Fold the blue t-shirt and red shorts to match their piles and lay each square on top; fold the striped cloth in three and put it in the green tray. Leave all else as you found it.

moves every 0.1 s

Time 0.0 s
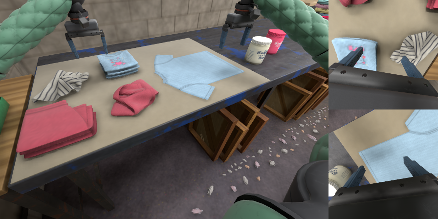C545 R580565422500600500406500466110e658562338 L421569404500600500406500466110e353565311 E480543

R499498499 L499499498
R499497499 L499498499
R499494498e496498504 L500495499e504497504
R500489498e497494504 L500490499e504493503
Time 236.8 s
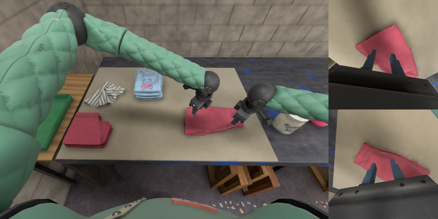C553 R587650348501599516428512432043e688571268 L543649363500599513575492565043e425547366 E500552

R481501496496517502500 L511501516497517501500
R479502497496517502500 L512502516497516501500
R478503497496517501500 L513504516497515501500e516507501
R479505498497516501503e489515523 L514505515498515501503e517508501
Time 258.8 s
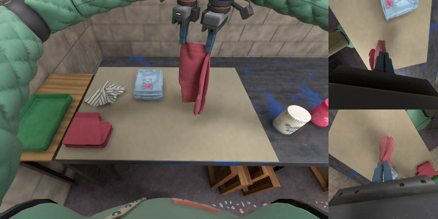C553 R541573374500600500447500415005e654545328 L518573388500600500552500585003e398543360 E500552

hold
hold
hold
hold
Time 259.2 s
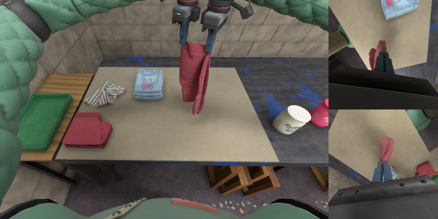C553 R541573374500600500447500415005e654545328 L518573388500600500552500585003e398543360 E500552

hold
R498498501500497500500 L496498499500498500500
R497498502500495500500 L494498499500495500500
R496498503500494500500 L493498498500494500500
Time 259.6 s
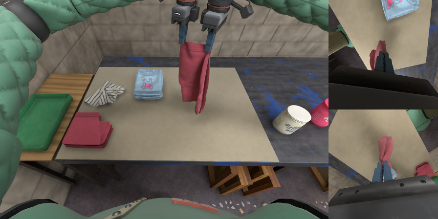C553 R541573375500600499450500413005e654545328 L517573388500600500550500587003e397543359 E500552

R496498503501495500500 L494498498500495500500
R497498503501496500500 L495498499500496500500
R497498502500496500500 L496498499500497500500e500500500
R497498501500496499500 L496498498500497500500
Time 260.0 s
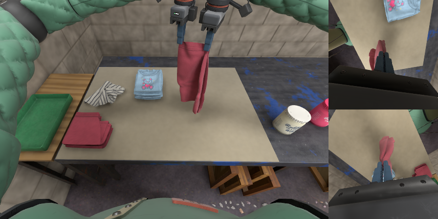C553 R540573376500600500455500411005e653545329 L516573388500600500544500590003e396543359 E500552

L497498498500497500500
R498498500
R498498499500499500500 L498498499
hold
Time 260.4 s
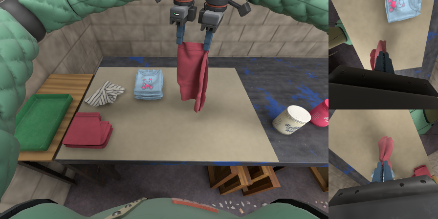C553 R539573377501600500458500409005e652545330 L515573388500600500542500591003e395542359 E500552

hold
R499498499
hold
hold
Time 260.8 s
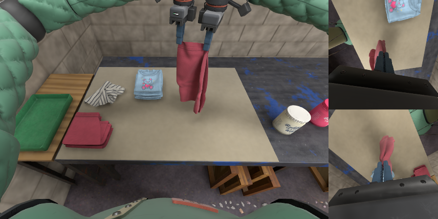C553 R539573377501600500458500409005e652545330 L515573388500600500542500591003e395542359 E500552

hold
hold
hold
hold
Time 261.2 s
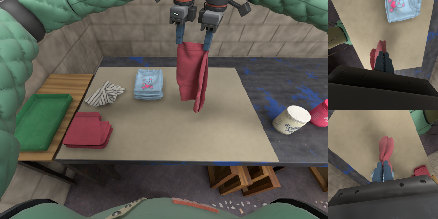C553 R539573377501600500458500409005e652545330 L515573388500600500542500591003e395542359 E500552

B497499505
B491497517
B482495533
B473493548
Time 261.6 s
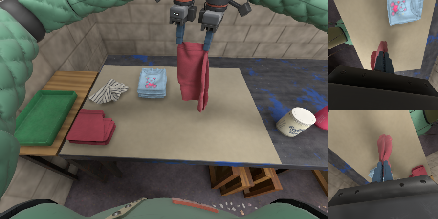C553 R540573376501600500458500409005e651545330 L515573388500600500542500591003e393542355 E500552

B467491560
B463490569
B461488574
B461487575
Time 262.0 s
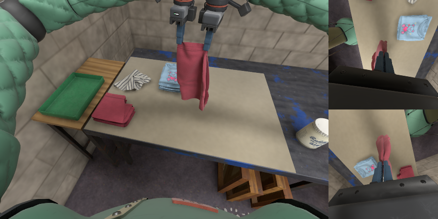C553 R540573377501600500458500409005e653546331 L515573389500600500542500591003e396542360 E500552

B464488567
B467489558
B474491545
B482494530
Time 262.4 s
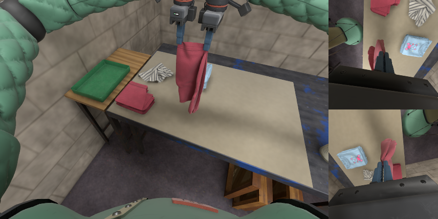C553 R540573377501600500458500409005e653545330 L515573388500600500542500591003e396542359 E500552

hold
hold
hold
hold
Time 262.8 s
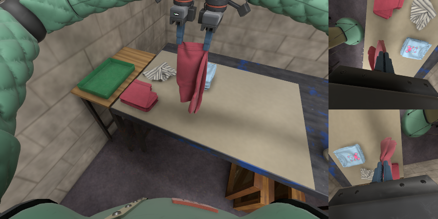C553 R540574378501600500458500409005e652546330 L515573389500600500542500591003e395543359 E500552

hold
hold
hold
hold
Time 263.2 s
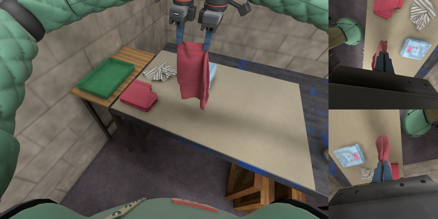C553 R539573376501600500458500409005e652545330 L515573388500600500542500591003e395542358 E500552

hold
hold
hold
hold
